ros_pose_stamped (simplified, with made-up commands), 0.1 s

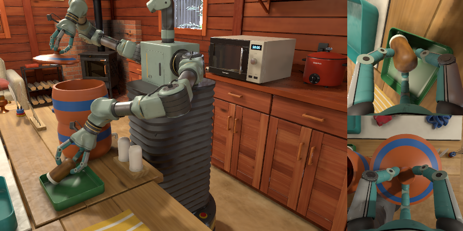R 475 -295 429, 54 2 -84, -39 -88 -27, 28, tips 0 -21 145, 21 13 146, -17 11 145. L 605 197 72, 58 -14 -80, -58 -76 -29, 49, tips 0 32 146, 28 -17 146, -28 -16 146. Base. Camera 794 1104 579, -55 -76 -35, -81 59 0
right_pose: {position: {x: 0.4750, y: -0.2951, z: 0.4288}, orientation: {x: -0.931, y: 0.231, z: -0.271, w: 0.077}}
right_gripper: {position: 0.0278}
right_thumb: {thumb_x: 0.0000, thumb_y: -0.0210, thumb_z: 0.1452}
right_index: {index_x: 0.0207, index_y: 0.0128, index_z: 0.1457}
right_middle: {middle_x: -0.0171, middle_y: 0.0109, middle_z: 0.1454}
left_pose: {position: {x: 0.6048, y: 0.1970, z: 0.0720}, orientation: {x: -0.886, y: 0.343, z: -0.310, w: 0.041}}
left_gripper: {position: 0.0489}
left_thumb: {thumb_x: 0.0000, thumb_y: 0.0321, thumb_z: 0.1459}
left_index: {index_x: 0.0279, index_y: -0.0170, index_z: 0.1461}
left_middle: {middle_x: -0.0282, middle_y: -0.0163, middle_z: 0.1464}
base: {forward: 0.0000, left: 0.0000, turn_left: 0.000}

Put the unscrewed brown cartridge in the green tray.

right_pose: {position: {x: 0.4752, y: -0.2946, z: 0.4301}, orientation: {x: -0.931, y: 0.231, z: -0.272, w: 0.077}}
right_gripper: {position: 0.0129}
right_thumb: {thumb_x: 0.0000, thumb_y: 0.0021, thumb_z: 0.1331}
right_index: {index_x: -0.0213, index_y: -0.0082, index_z: 0.1097}
right_middle: {middle_x: 0.0229, middle_y: -0.0081, middle_z: 0.1104}
left_pose: {position: {x: 0.5897, y: 0.2009, z: 0.0593}, orientation: {x: -0.887, y: 0.343, z: -0.308, w: 0.040}}
left_gripper: {position: 0.0568}
left_thumb: {thumb_x: 0.0000, thumb_y: 0.0381, thumb_z: 0.1460}
left_index: {index_x: 0.0324, index_y: -0.0194, index_z: 0.1461}
left_middle: {middle_x: -0.0337, middle_y: -0.0188, middle_z: 0.1464}
base: {forward: 0.0000, left: -0.0001, turn_left: 0.000}
